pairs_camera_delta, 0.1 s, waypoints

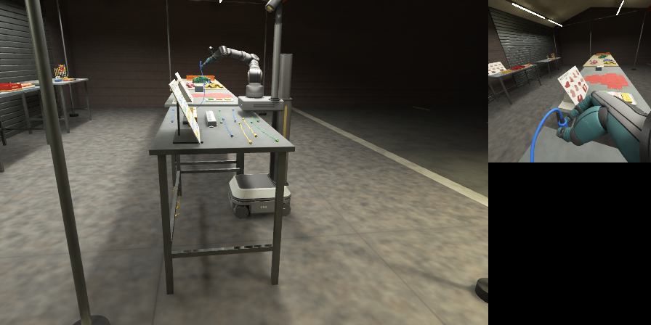R -325 -758 2469, -77 64 8, -16 -31 94, 3, tips 13 28 105, 13 49 106, 6 38 54. Base. Camera 1203, 2 -95 -31

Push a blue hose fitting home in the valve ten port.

position x=+0 y=-1 z=+0 grip=-3 thumb thumb_x=+1 thumb_y=+11 thumb_z=-3 index index_x=+2 index_y=-11 index_z=-3 middle middle_x=+0 middle_y=+0 middle_z=-1 | base forward=+0 left=-1 turn_left=+0.0
